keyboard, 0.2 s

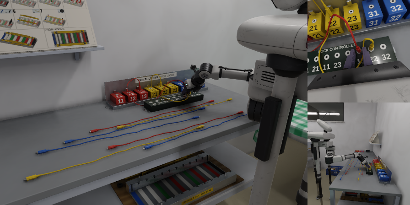R 185 453 1339, -34 71 62, 85 -4 52, 22. Base. Camera 511, 0 36 93, 100 0 0

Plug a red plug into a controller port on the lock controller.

> z2
